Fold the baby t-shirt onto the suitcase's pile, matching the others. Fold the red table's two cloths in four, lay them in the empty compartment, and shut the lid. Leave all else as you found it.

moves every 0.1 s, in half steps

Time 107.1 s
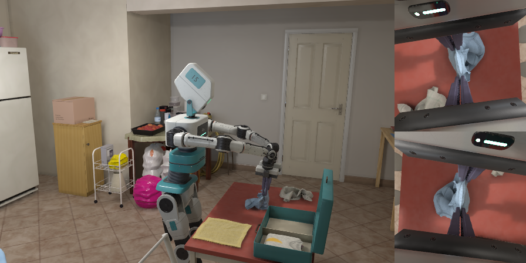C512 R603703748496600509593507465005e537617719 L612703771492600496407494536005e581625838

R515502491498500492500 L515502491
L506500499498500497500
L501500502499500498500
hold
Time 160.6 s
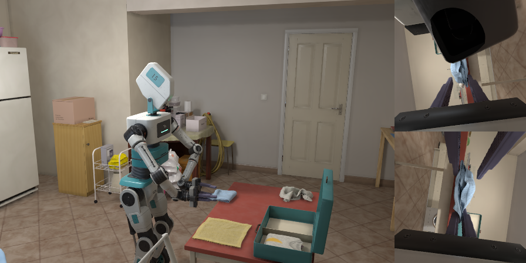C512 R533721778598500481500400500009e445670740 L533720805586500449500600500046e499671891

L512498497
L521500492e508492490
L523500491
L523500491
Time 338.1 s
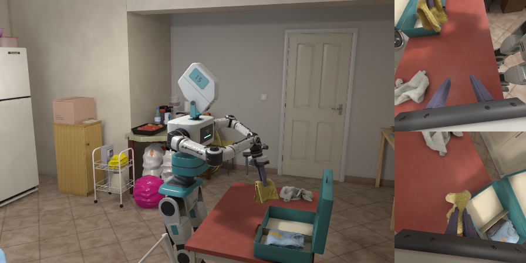C512 R598679719526596488549476416011e522624682 L594691809494584447403508523060e565619910

R546500425483470492500
R544500426483470492500e482486483
R543500425483470492500e483490484
R544498426485470491500e484496486
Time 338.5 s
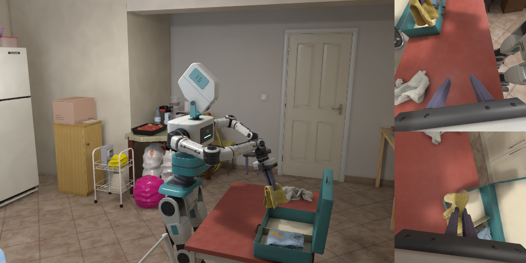C512 R608679703535592484564464432011e519622678 L594691809494584447403508523060e565619910

R544500426486470492500
R546500425483468492500
R545502428483470492500
R545512440485476491500
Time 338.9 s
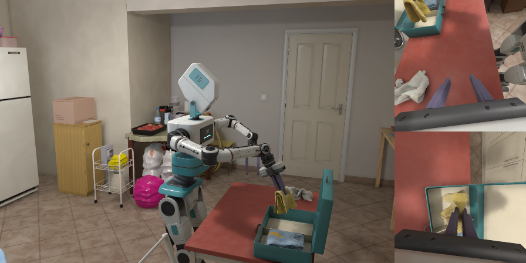C512 R618679686543588482575454452011e517622676 L594691809494584447403508523060e565619910

R550524451487482489500
R554530458487486489500
R552530459488488491500
R552528459488486491500
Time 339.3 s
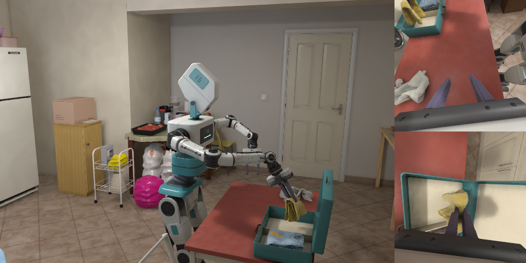C512 R628685678550584480576446463011e520626680 L594691809494584447403508523060e565619910

R549528461488486491500
R530518477491492494500
hold
hold
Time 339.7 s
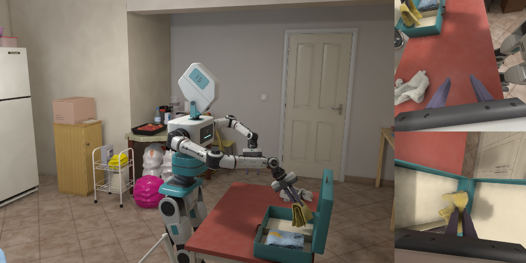C512 R635689672555581478576441471011e523629683 L594691809494584447403508523060e565619910

R498500501499500498500
hold
hold
hold
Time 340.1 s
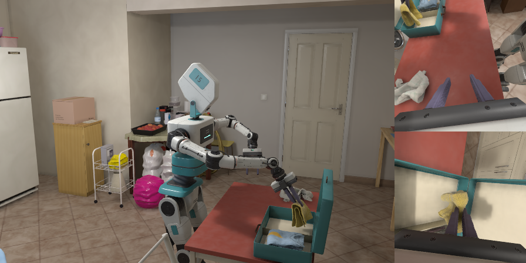C512 R634689672555581478575441471011e522629683 L594691809494584447403508523060e565619910

hold
hold
hold
hold
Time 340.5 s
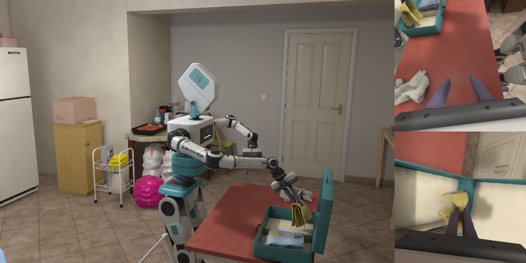C512 R634689672555581478575441471011e522629683 L594691809494584447403507523060e565619910

hold
hold
hold
hold
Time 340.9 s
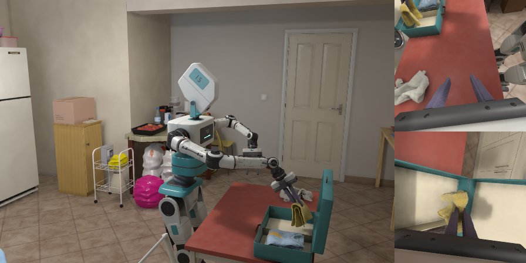C512 R634689672555581478575441471011e522629683 L594691809494584447403507523060e565619910

hold
hold
hold
hold
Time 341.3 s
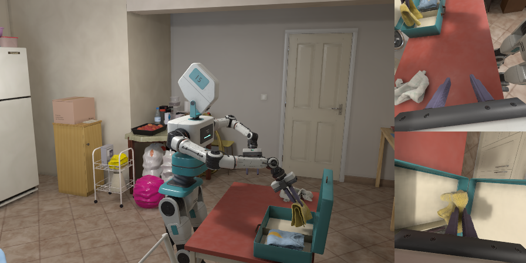C512 R634689672555581478575441471011e522629683 L594691809494584447403508523060e565619910

hold
hold
hold
R508510498497498490500
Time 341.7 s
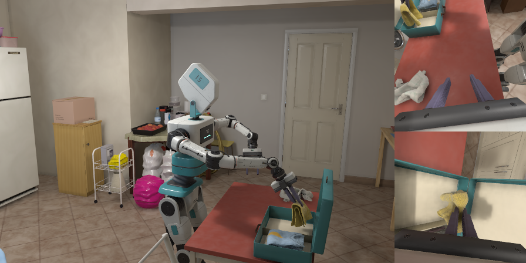C512 R634689672555581478575441471011e522629683 L594691809494584447403508523060e565619910

R512518497493498481500
R514522496491500477500e481522488
R514522496492500475500e482524490
R512522497492498475500
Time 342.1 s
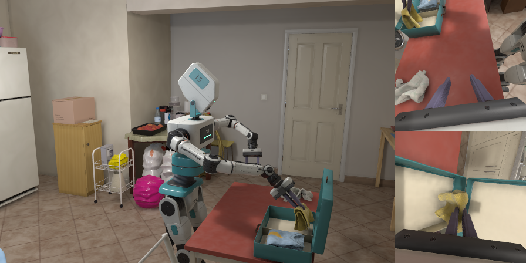C512 R638694671568568473564427476011e519633681 L594691809494584447403508523060e565619910

R511522498493498476500
R509522499494500483500
R506522499495500489500
R503522498497500490500
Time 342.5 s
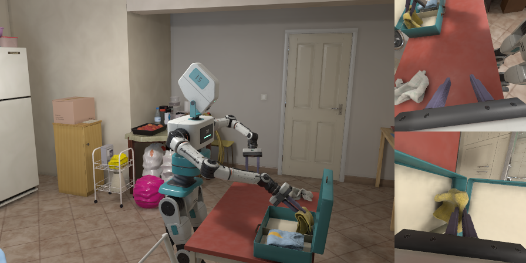C512 R639699671576559471555419479011e516640681 L594691809494584447403507523060e565619910

R500524500497500490500
R489518505498500497500
R476510510501500502500
R470506512502500503500
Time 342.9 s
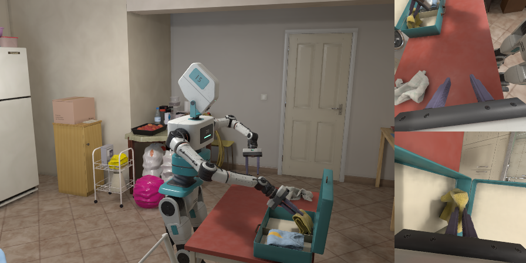C512 R636702672577557471554418479011e513643680 L594691809494584447403507523060e565619910

R470506512500500504500
R470508509502500508500
R473510509503500510500
R473510509503500510500
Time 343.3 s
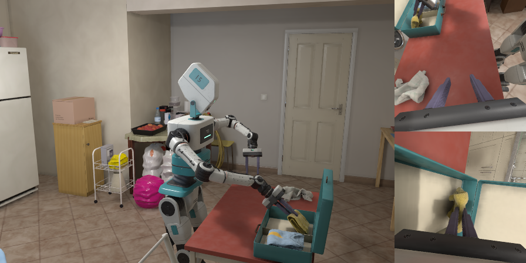C512 R629704675573562472558422478011e510643677 L594691809494584447403507523060e565619910

R476510510505500511500
R485506507
hold
hold
hold
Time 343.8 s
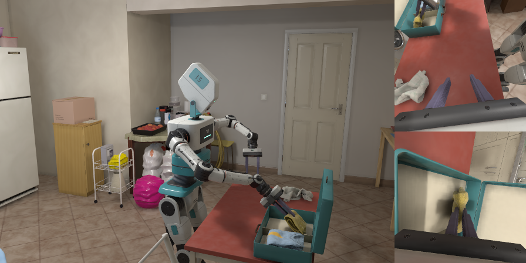C512 R627705676571565473561424477011e508642676 L594691809494584447403507523060e565619910

hold
R490506503502500508500
R478514506506500513500e501484495
R474518507506500513500
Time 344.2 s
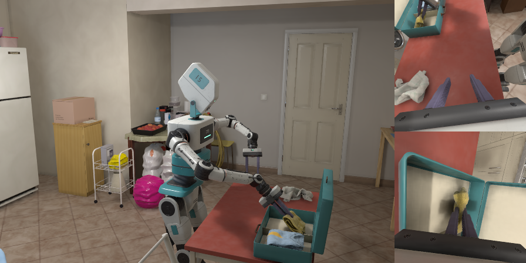C512 R624707677567570475565428475011e509641676 L594691809494584447403508523060e565619910

R475518508506500513500
R477518509505500516500
R479520508505500516500
R479522508506500513500
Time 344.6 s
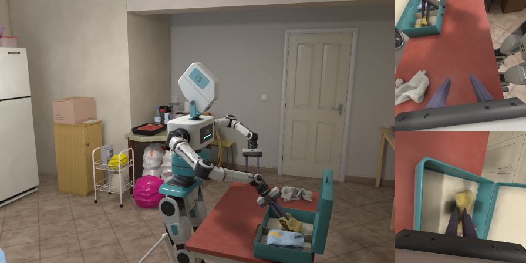C512 R619711679559577477572437472011e509639675 L594691809494584447403507523060e565619910

R479520508506500513500
R483520506506500513500
R488516507505500511500
R490516506505500511500
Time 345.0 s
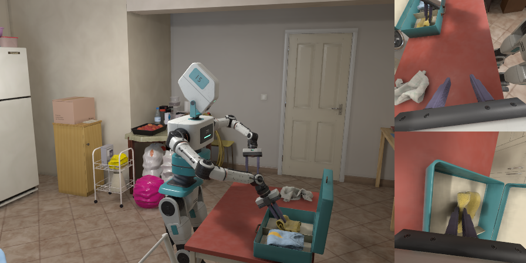C512 R615716680552583480577444470011e510639676 L594691809494584447403507523060e565619910

R489516505505500511500
hold
R497502499
hold
hold
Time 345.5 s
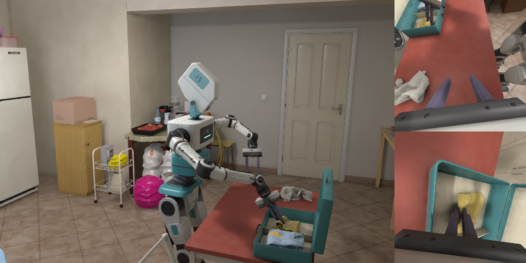C512 R614717680549585482579447469011e510639676 L594691809494584447403508523060e565619910

R498500501498500501510
R496500500499500503517
R496498500
R494496501501500502518
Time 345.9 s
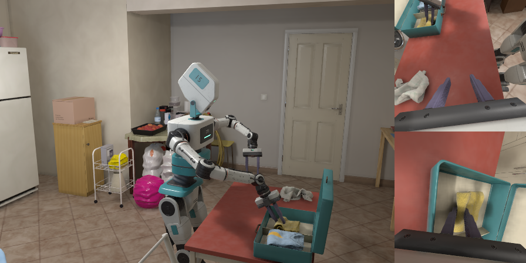C512 R613717680548586481580448470029e510639676 L594691809494584447403508523060e565619910

R491494505501498506500
R487492506502498508500
R485492507502500508500
R484492505503500510500
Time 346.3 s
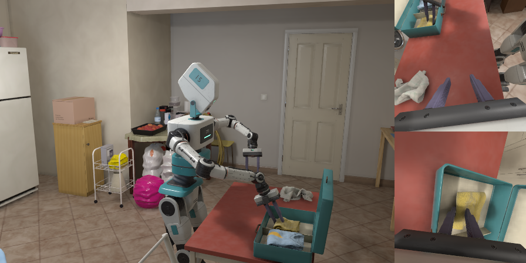C512 R611716682544588483582452469029e510638675 L594691809494584447403507523060e565619910

R486484504503500510500
R486476504503500510503
R487472506505500511500
R488470507505502511512
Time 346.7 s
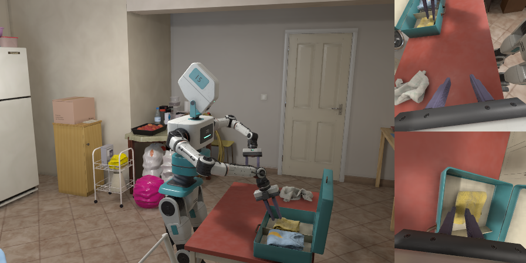C512 R607710683536592486586461468034e511635675 L594691809494584447403508523060e565619910

R494462506504502507500
R499454505503502505509e508472498
R500450504503504505500
R504450507504506502520
